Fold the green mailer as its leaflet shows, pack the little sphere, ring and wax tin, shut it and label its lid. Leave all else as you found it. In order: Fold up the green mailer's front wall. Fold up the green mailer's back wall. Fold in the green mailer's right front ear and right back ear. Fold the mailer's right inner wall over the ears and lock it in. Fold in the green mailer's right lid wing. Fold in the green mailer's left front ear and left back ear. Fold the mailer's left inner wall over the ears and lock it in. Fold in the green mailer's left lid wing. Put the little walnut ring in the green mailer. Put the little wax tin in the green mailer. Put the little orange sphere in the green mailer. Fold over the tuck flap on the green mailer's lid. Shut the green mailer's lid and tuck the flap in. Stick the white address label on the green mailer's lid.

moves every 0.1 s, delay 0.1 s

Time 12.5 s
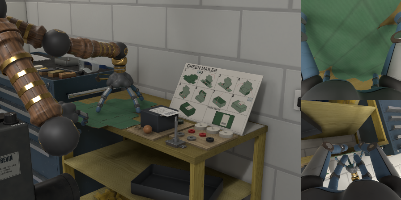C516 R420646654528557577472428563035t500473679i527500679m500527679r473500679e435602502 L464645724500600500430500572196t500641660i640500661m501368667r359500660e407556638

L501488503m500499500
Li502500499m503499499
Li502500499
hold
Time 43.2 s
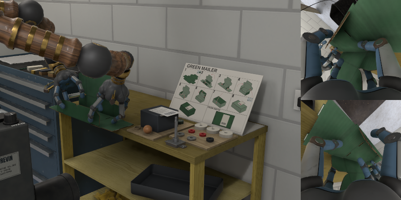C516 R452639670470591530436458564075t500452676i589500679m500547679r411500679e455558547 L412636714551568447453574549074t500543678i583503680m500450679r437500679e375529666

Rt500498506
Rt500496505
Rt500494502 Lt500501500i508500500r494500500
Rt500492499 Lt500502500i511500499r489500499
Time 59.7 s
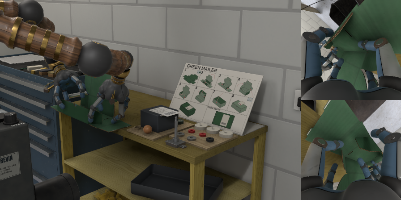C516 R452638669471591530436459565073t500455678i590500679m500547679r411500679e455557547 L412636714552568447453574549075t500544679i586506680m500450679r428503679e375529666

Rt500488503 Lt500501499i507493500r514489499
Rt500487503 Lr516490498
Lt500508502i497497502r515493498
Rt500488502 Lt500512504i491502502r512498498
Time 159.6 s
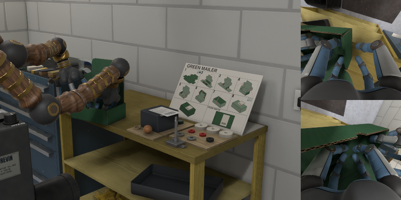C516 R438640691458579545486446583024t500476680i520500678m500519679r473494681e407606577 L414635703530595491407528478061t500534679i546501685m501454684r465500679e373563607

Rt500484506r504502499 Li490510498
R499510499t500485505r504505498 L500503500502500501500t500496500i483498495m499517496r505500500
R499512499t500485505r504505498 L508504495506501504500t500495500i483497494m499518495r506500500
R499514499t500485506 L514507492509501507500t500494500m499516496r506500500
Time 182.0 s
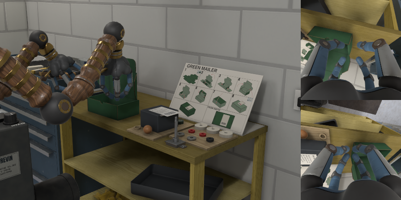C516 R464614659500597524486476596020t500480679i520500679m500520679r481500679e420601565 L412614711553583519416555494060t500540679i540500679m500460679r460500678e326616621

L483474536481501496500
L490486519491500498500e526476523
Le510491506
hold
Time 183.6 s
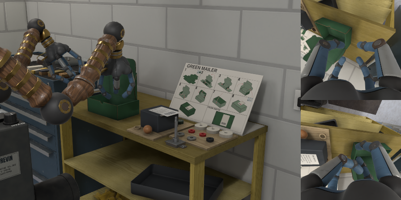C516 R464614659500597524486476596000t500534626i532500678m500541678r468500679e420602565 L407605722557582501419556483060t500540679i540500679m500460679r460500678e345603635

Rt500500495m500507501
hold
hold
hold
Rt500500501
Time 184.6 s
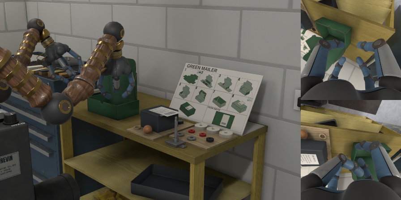C516 R464614659500597524486476596000t500534621i532500678m500549679r468500679e420602565 L406605722557582501419556483060t500540679i540500679m500460679r460500678e345603635

R497500496e505497496 L497501496 B504499502
R496501495500501500500e504498496 L497501496500501500500 B505498502
R495500494e505498495 L497501496 B505498502
R495500494e505498495 L497500496e504496498 B506498503
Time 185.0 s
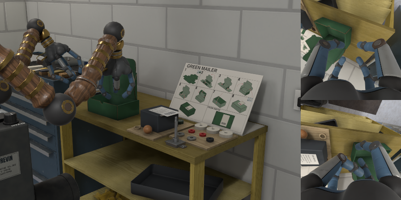C516 R464614659500597524486476596000t500534621i532500678m500549679r468500679e423602564 L406605722557582501419556483060t500540679i540500679m500460679r460500678e346604635

R495500493e505498494 L496499496e517486489 B506498503
R494500493e505498493 L496500494500501500500e527476481 B507498503
R495501492500501500500e505498493 L496502492e523480483 B508498504
R494500492e505498492 L496501492500501501500e513487489 B508498504
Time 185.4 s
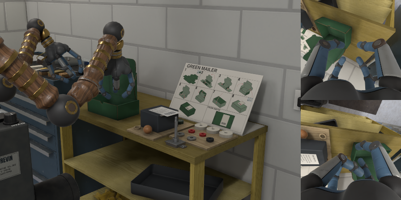C516 R464613659500597524485476596000t500534622i532500678m500549679r468500679e426603562 L406605722557582501419556483060t500540679i540500679m500460679r460500678e353599632

R493500492500501500500e505498492 L495501494e511488492 B508497504
R492500491e505498491 L494500493500501500500e513486490 B509497504
R492500490499501500500e506498491 L494500492e514485490 B510497505
R493501490e506498491 L495501492e512486491 B510497505
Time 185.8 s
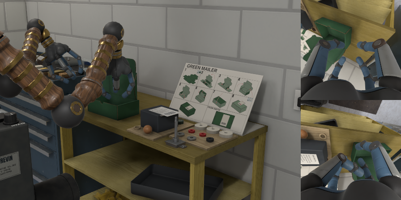C516 R464613659500597524485476596000t500534622i532500678m500549679r468500679e431603561 L406605722557582501419556483060t500540679i540500679m500460679r460500678e361595628

R492501490500501501500e505498490 L495501492500501501500e511486491 B510497505
R492500489e504498489 L494500491e511486492 B511497505
R491499489500501500500e505498490 L494500491500501500500e510487492 B511497505
R491500489e505498490 L494501491500501500500e510487492 B511497505
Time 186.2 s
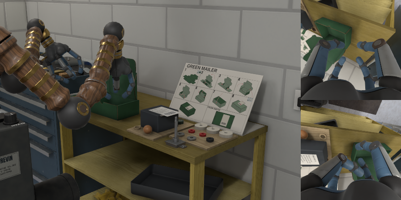C516 R464614659500597524486476596000t500534621i532500678m500549679r468500679e436604559 L406605722557582501419556483060t500540679i540500679m500460679r460500678e368590626

R492501489500501500500e505498489 L494501491e510487492 B511496506
R491501488e504498489 L493500491500501501500e509487493 B512496506
R491500488500501501500e504497489 L493500490500502501500e508487493 B512496506
R491500488e504497489 L493501490e508487493 B513497505
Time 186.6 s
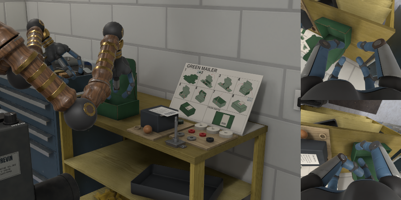C516 R464614659500597524486476596000t500534622i532500678m500549679r468500679e441604558 L406605722557582502419556483060t500540679i540500679m500460679r460500678e375585624

R490500488499501500500e504498489 L493501490499501500500e508488493 B513496506
R490500487499501500500e504498489 L493501490e507489494 B513496506
R491500487500501500500e504498489 L493501490500502500500e507488493 B513496507
R491500487500501500500e504498488 L493500490e507488493 B513497506
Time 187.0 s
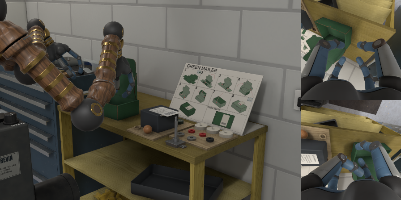C516 R464613659500597524486476596000t500534621i532500678m500549679r468500679e447605557 L406605722557582501419556482060t500540679i540500679m500460679r460500678e382580624

R490501488499501500500e504497489 L493500490e506489493 B513496506
R490501487499501501500e503497489 L493501490500501501500e506489494 B513496506
R490500487500501501500e503498489 L493501490500502501500e506489494 B513496506
R491500487500502500500e503498489 L494500489e506489495 B513496506
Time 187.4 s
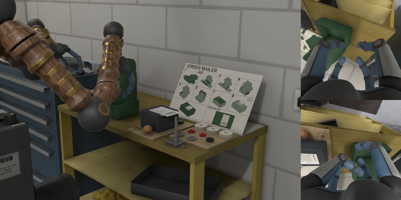C516 R464613659500597524486476596000t500534622i532500678m500549679r468500679e453605557 L406605722557582501419556483060t500540679i540500679m500460679r460500678e389576624

R490500487e503498490 L493500489499501500500e505490494 B513496506
R490501488e503497490 L493501490500501500500e505490495 B512496507
R490501488500501501500e503497490 L493501491500502500500e505490495 B512496506
R490500487e502497490 L493501490e504490495 B512496506
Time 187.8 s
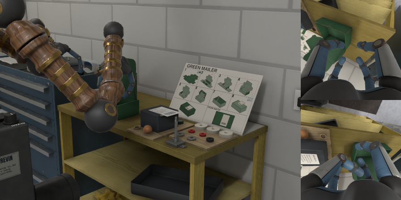C516 R464614659500597524486476596000t500534621i532500678m500549679r468500679e458605556 L406605722557582501419556483060t500540679i540500679m500460679r460500678e395572624

R491500487499501500500e502497491 L494500490e504490495 B513497506
R491501488499501500500e502497492 L494501491500501500500e504491495 B512497506
R491501489500501500500e502498491 L493501491e504491496 B512497505
R491500489500501500500e502498491 L493500491500501500500e504491496 B511496505
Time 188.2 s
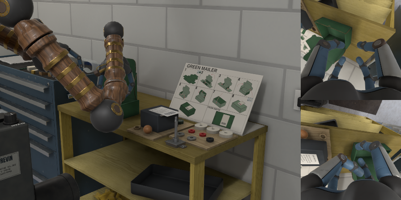C516 R464614659500597524486476596000t500534622i532500678m500549679r468500679e463605557 L406605722557582501419556483060t500540679i540500679m500460679r460500678e400569625

R492500489e502497492 L494500490500502500500e504491496 B511496506
R492501489500501500500e502497493 L494501491e503492497 B511497506
R492501489e502498493 L494501492e503493497 B511497505
R492500491499501500500e502498494 L494501493499501500500e503493497 B510497504
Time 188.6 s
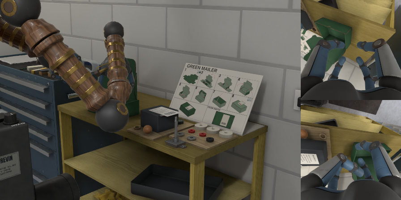C516 R464614659500597524485476596000t500534622i532500678m500549679r468500679e467605557 L406605722557582501419556483060t500540679i540500679m500460679r460500678e405565627

R492500491e502497494 L495501493e503492497 B509497505
R492501491500501501500e502497493 L495501493500501500500e503493497 B509497505
R493501491e502498493 L494500493e503494497 B509497504
R494500491500501500500e502498495 L495500493500501501500e502494497 B508498503
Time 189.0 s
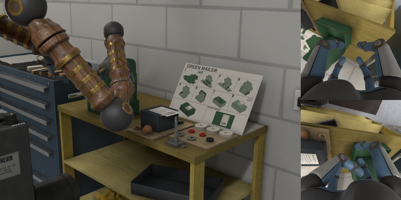C516 R463614659499597524486476596000t500534621i532500678m500549679r468500679e471605557 L406605722557582501419556482060t500540679i540500679m500460679r460500678e409563628

R494500492e502498496 L496501493e502494497 B508498503
R494501493e502498496 L495501494500501500500e502494498 B507498504
R495501493500501500500e501497497 L495501495e501494499 B507498504
R495500494e501498497 L496501495e502495499 B506498503
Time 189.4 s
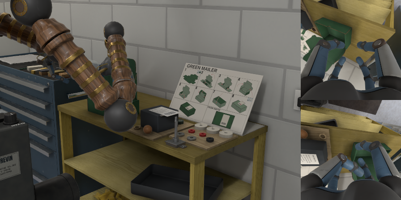C516 R464613659499597524485476596000t500534622i532500678m500549679r468500679e474605557 L406605722556583501419556483060t500540679i540500679m500460679r460500678e412561629

R495500494e502498498 L497501496500501500500e502495499 B506498502
R496501495e502498499 L497500496e502496500 B505499502
R496501496e502498499 L497500496e501496500 B504499502
R495501496499501500500e502498500 L496501497e501497500 B503499502
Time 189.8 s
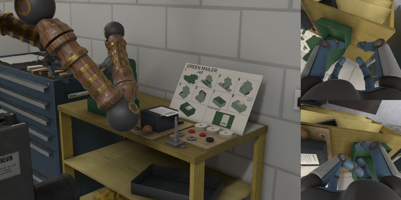C516 R464613659499597524486476596000t500534621i532500678m500549679r468500679e476605557 L407605722557582501419556483060t500540679i540500679m500460679r460500678e415559630

R496500496e502498500 Le501497500 B503499502
R497500497e502498500 L498501498 B502499501
L498501498 B502499501
hold
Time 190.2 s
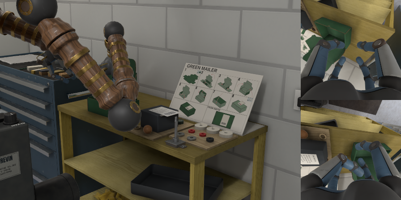C516 R464613659500597524486477596000t500534622i532500678m500549679r468500679e477605558 L406605722557582501419556483060t500540679i540500679m500460679r460500678e416559631

hold
hold
R498500499
hold
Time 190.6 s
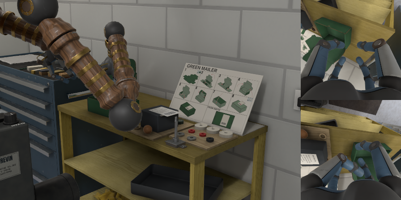C516 R464613659499597523486477596000t500534621i532500678m500549679r468500679e477605558 L406605722556583501419556482060t500540679i540500679m500460679r460500678e416559631

hold
hold
hold
hold
Re501494498 Le500496500
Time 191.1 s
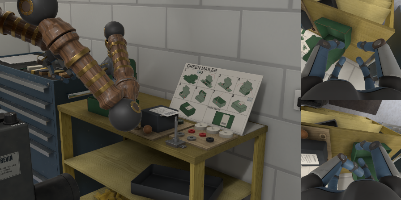C516 R464613659499597523486477596000t500534621i532500678m500549679r468500679e477605558 L406605722556583501419556482060t500540679i540500679m500460679r460500678e416559631

Re499491495 L498502500e499493499
R499502499e496489494 Le498490498
R498502499e494488493 Le498489498
Re494486492 Le498487497
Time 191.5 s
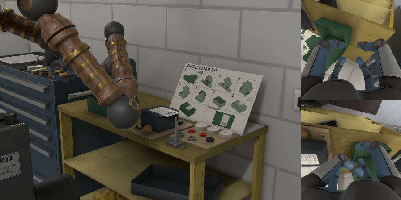C516 R464614659499597523486477596000t500534622i532500678m500549679r468500679e476602556 L406605722557582501419556482060t500540679i540500679m500460679r460500678e415557630

Re493484492 Le497486497
Re493483492 Le497486497
Re493482492 Le497485497
Re494482492 Le497485498
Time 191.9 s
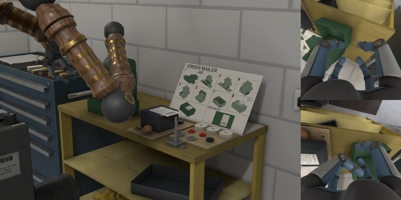C516 R464614659499597523486477596000t500534621i532500678m500549679r468500679e472596552 L406606722557582501419556482060t500540679i540500679m500460679r460500678e414551629

Re495483493 Le498485498
R499500500e496484494 L499500500e498487498
Re497486496 Le498489498
Re498489497 L498500500e499490499
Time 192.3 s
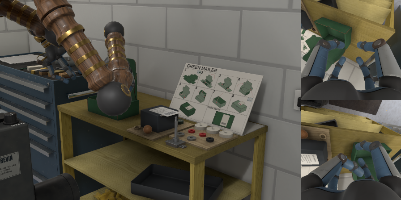C516 R464613659499597523486477596000t500534622i532500678m500549679r468500679e469589548 L406605722557582501419556483060t500540679i540500679m500460679r460500678e412546629

Le500493499
hold
hold
hold
